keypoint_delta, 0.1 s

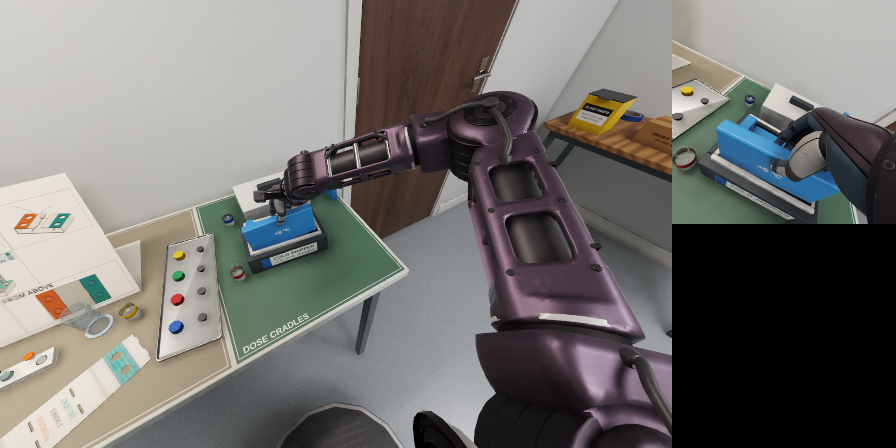R -141 406 406, -25 96 -11, -39 1 92, 14, tips 12 25 105, 20 51 106, 4 52 105, -9 37 47, -18 35 42. Base. Camera 550, 0 73 69, 100 0 0

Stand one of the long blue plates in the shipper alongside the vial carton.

R503508500489499511500499485t504527489i497484494m500488495r500500500l500500500 B500500500
